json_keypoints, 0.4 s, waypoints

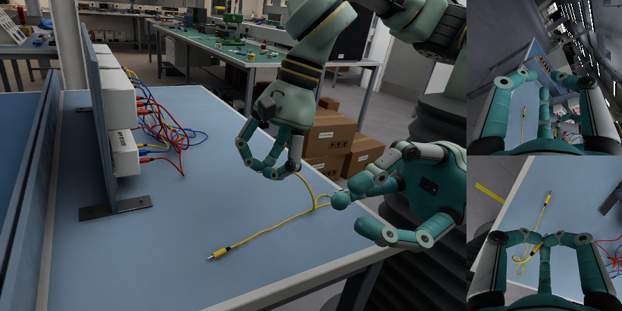R 561 -115 144, 25 0 -97, 9 -100 3, 4, tips 0 -13 132, 4 4 132, -9 7 131. L 569 72 215, 99 -13 -10, 10 -1 99, 26, tips 0 21 147, 19 -11 147, -18 -11 147. Base. Camera 801 230 384, -42 -79 -46, -90 43 8
{"right": {"points": [531.4, -114.7, 259.7, 560.3, -103.1, 143.2, 562.4, -126.9, 143.8], "thumb": [0.0, -12.7, 131.9], "index": [4.4, 4.1, 131.6], "middle": [-8.9, 6.6, 131.3]}, "left": {"points": [450.6, 87.4, 227.8, 571.3, 71.6, 238.6, 566.5, 72.3, 192.3], "thumb": [0.0, 20.7, 146.5], "index": [18.8, -11.0, 146.8], "middle": [-18.2, -10.8, 146.9]}, "base": [0.0, 0.0, 0.000]}

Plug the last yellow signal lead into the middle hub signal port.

{"right": {"points": [565.3, -62.0, 299.2, 598.3, -53.8, 183.7, 598.7, -73.8, 184.1], "thumb": [0.0, -5.6, 127.8], "index": [-0.8, -3.7, 125.6], "middle": [-2.1, -0.3, 125.2]}, "left": {"points": [426.5, 21.8, 226.0, 547.2, 6.0, 237.6, 542.7, 6.5, 191.2], "index": [18.6, -10.8, 146.7], "middle": [-18.5, -11.1, 146.7]}, "base": [0.0, -0.1, 0.000]}
